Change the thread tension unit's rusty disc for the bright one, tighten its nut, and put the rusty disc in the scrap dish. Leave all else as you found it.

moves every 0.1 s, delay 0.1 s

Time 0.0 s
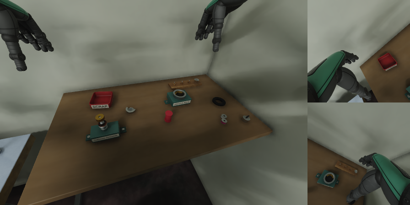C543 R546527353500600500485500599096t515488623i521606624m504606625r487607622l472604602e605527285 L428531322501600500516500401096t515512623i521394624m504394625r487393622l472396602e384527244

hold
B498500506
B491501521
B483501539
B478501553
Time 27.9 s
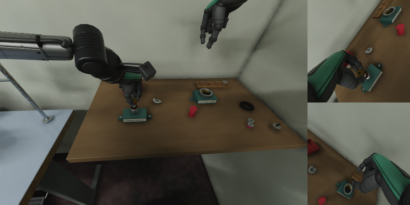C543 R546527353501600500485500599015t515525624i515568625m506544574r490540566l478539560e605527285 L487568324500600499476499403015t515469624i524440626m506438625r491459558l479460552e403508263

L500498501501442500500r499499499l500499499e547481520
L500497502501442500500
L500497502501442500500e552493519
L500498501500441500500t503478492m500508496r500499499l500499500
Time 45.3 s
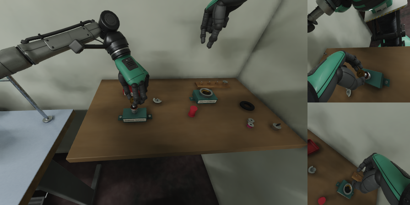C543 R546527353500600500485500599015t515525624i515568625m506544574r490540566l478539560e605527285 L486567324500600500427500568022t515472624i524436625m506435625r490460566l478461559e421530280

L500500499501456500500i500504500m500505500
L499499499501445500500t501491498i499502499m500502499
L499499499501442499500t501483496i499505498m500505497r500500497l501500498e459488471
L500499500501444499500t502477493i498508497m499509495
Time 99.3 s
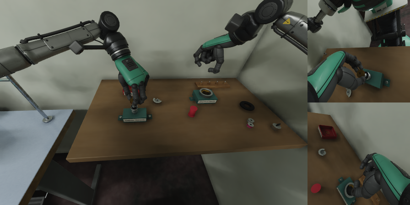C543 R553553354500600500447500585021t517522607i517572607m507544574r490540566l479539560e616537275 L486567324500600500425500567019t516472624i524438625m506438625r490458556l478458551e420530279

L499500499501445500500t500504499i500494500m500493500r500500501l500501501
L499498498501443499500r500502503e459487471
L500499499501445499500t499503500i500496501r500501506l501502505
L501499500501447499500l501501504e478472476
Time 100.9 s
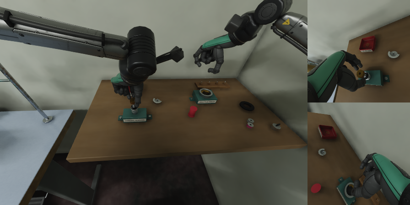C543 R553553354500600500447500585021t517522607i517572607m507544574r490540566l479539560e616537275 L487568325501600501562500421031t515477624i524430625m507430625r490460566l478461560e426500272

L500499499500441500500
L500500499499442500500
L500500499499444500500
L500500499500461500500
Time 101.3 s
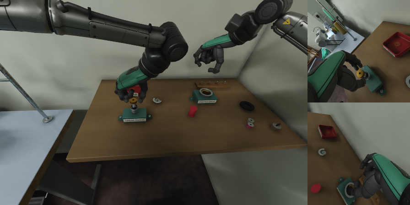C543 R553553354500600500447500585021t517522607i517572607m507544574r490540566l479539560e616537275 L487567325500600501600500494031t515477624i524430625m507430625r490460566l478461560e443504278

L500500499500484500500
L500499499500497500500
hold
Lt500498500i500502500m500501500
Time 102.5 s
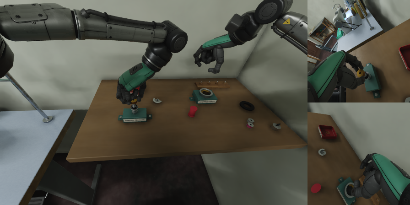C543 R553553354500600500447500585021t517522607i517572607m507544574r490540566l479539560e616537275 L487567325499600500596501527019t515471625i524438626m506435625r490460566l478461560e447508280

L501499499499554500500t501483495i498508497m500510497
L501499499499558500500t501482494i499509497m500510496r500500497e465485488
L500499499500558500500t501481494i499510497m499511496r500500497l501500497
L500499499500558500500e454492483
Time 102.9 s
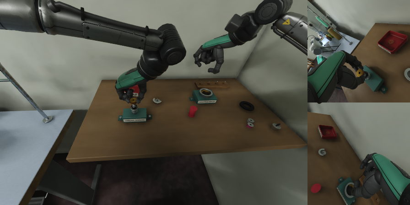C543 R553553354500600500447500585021t517522607i517572607m507544574r490540566l479539560e616537275 L487568325500600500591500459015t516468624i524439625m506437625r490460563l479461557e437500276

L500499499499557500500t501481493r500500497
L500499499499557500500t500481493i498508497r500500497l500500498e450506481
L500500499500557500500
L499500499500557500500e453517479
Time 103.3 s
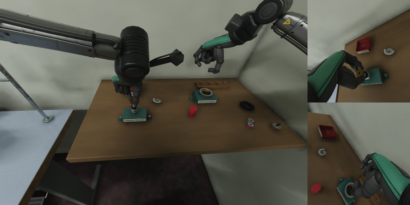C543 R553553354500600500447500585021t517522607i517572607m507544574r490540566l479539560e616537274 L487568324500600499531499405014t516468624i524440625m505437625r491460560l479461554e418500269

L499500499500554500500r499499498l500499498
L499500500499551500500
L499500500499548499500
L499500500499547499500
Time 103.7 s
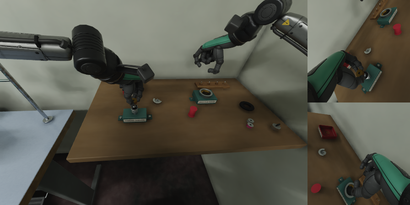C543 R553553354500600500447500585021t517522607i517572607m507544574r490540566l479539560e616537275 L487568324499600500454499411014t516468624i524440625m505437625r490459557l479460552e402508262

L500500500499546500500t500481493m501511495r500498499l500499499e493536507
L500500500499549500500e503546516
L500501500499553500500
L500501500499556500500
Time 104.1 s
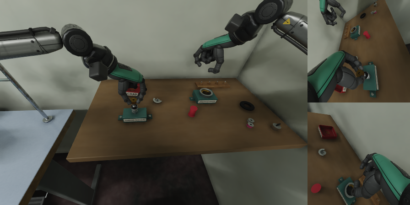C543 R553553354500600500447500585021t517522607i517572607m507544574r490540566l479539560e616537275 L487567324499600500408499460015t516469624i524441625m506437625r490458556l478459551e399523264

L500501500499558500500
L500501500499558500500t499480493i499506498m499510496
L501501500499557501500e549500527
L501500500499540501500
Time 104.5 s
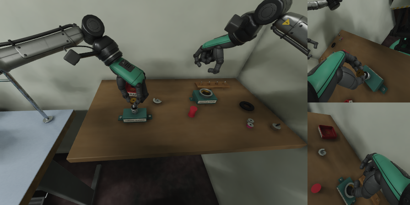C543 R553553354500600500447500585021t517522607i517572607m507544574r490540566l479539560e616537275 L486568324500600501408500539015t516469624i524441625m506438625r490457556l478459551e412532275

L502500499499518501500
hold
hold
L502500499t499483494i499505498m500508496
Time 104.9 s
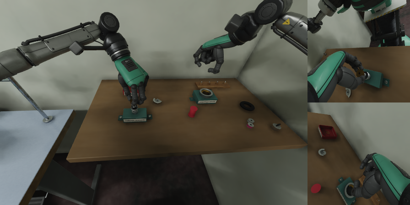C543 R553553354500600500447500585021t517522607i517572607m507544574r490540566l479539560e616537275 L486568324501600500427501569015t516469624i524441625m506438625r490457556l478459551e421531280

L502500499500499501500t499493498i499502499m500504498
Lt500501500i500499500m500499500
L501500499500495501500
L501500499500476501500t500501500i500498500m500498500e479497491
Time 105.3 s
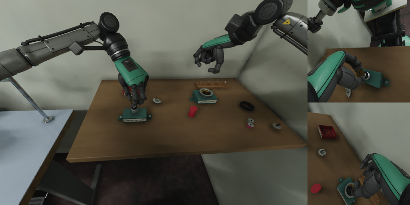C543 R553553354500600500447500585021t517522607i517572607m507544574r490540566l479539560e616537275 L486568324501600500427501568017t516471624i524440625m506438625r490457556l478459551e421531280

L501501500500456501500t500501500i500497500m500497500
L500500499501445500500t500503499i500494500m500495500e455493473
L500499499501442500500t500505500i500493501m500495501r500501504l501502502
L500498499501445500500t499504500l500502505
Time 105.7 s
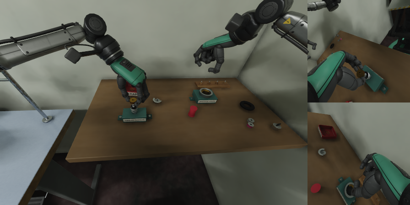C543 R553553354500600500447500585021t517522607i517572607m507544574r490540566l479539560e616537274 L487568324499600500403499522023t516473624i524437625m506434625r490457556l478459551e408529272

L501500499501448499500t499502500i500497500m500498500r500502507l500501504e478475477
L501499500501450499500i500498500l500500503
L500499500501452499500t500499500r500501505e496467487
L500499500501453500500r500500502l500500502
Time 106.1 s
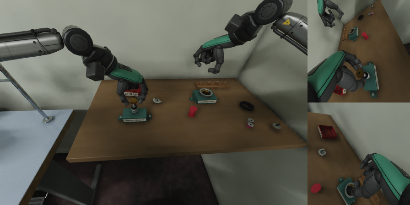C543 R553553354500600500447500585021t517522607i517572607m507544574r490540566l479539560e616537275 L487568324499600500414499448031t515477624i524431625m506431625r490460563l478460555e398520263

L501499500500452500500r500500502e514470501
L501499501500450500500l500500502
L501499501501447500500e533474514
L501499501501444500500l501500502
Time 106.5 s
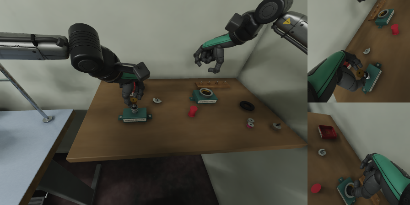C543 R553553354500600500447500585021t517522607i517572607m507544574r490540566l479539560e616537275 L487568324500600499467499406031t515476624i524430625m506430625r490460566l478461557e403508263

L501498501501442500500e547480520
L500499501500441500500
L500500500500441501500e554493520
L500501499500442501500
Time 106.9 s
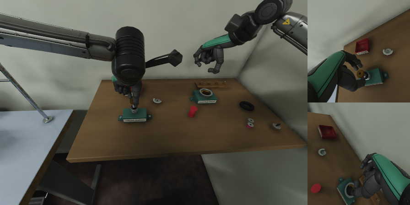C543 R553553354500600500447500585021t517522607i517572607m507544574r490540566l479539560e616537275 L487568325501600500546500411031t515476624i524430625m506430625r490460566l479461559e421501271

L500500499500442501500
L500500499499442500500
L500500499499442500500
L500500499500444500500e531515509
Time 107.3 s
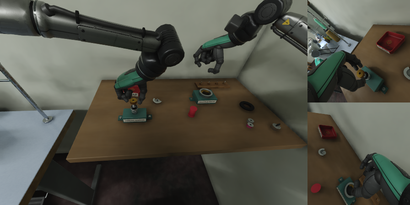C543 R553553354500600500447500585021t517522607i517572607m507544574r490540566l479539560e616537275 L487568325500600501597500475031t515476624i524430625m506430625r490460566l479461559e439504278

L500500499500463500500
L500499499500485500500
hold
hold
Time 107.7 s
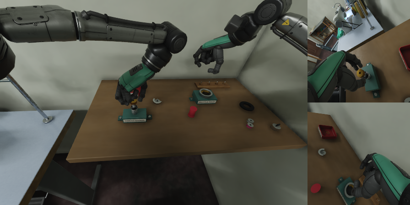C543 R553553354500600500447500585021t517522607i517572607m507544574r490540566l479539560e616537275 L486568325500600500596500529031t515476624i524430625m506430625r490460566l479461559e447508281

L500500500500501500500t500498500i500502500m500501500
Lt500496500i500505500m500504500
L500500500500501500500
Lt500496500i500505500m501504500
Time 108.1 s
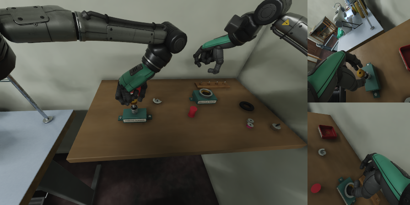C543 R553553354500600500447500585021t517522607i517572607m507544574r490540566l479539560e616537275 L487568325500600500596500529028t515474624i524432625m506432625r490460566l479461559e447508281

L500499499500501500500t500497500i500505500m501504500
L500499500500505500500t500497500i500505500m500504500e499494497
L500500500500524500500t500501500m500504500e493486494
L501500500500544500500t500497499i499502499m500501499
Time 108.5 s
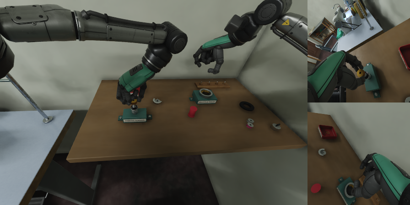C543 R553553354500600500447500585021t517522607i517572607m507544574r490540566l479539560e616537275 L487568325500600500597500525019t516471624i524437626m507436625r490460566l479461559e447507280

L501499500500555500500t500489497i498505498m500504498r500500498l500500498e471482489
L501499500499557500500t501480494i498509497m499508496r500500497
L501499499499558500500t502480493i498510496m499510496l501500497e461487485
L500499499500558500500i499511497r500500497
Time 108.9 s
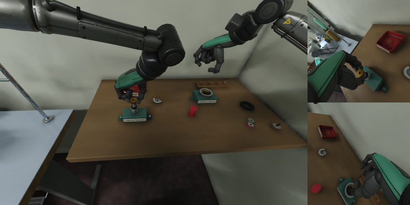C543 R553553354500600500447500585021t517522607i517572607m507544574r490540566l479539560e616537275 L487568325500600500594500465017t515470624i524438625m506437625r490460565l479460558e436500276

L500499499500557500500t502481494r500500497l501499498
L500499499500557500500l500500498e451508481
L500500499499557500500r500500497l500500498
L500500499499557500500
